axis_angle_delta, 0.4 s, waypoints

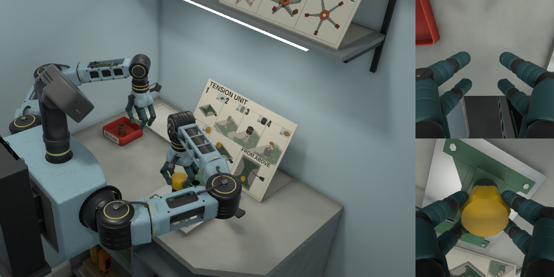R 429 -33 911, 0 0 -100, -52 85 0, 35, tips 19 -25 130, 19 26 130, -19 26 131, -19 -25 130. L 487 262 957, 0 0 -100, 6 -100 0, 32, tips 19 24 131, 19 -24 131, -19 -24 131, -19 25 131. Base. Camera -365 -979 1954, 57 59 -58, 75 -66 6

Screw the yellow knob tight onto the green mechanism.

right position: 0.0 0.0 0.1; rotation: -0.01 0.01 -1.00 7.5; gripper: 2.0; thumb: 0.0 1.3 -0.4; index: 0.0 -2.1 -0.8; middle: 0.1 -2.2 -0.8; ring: 0.1 2.1 -0.8
left position: 0.0 0.0 0.0; gripper: 3.2; thumb: 0.0 0.1 0.0; index: 0.0 -0.1 0.0; middle: 0.0 -0.1 0.0; ring: 0.0 0.0 0.0
base: 0.0 0.0 0.0
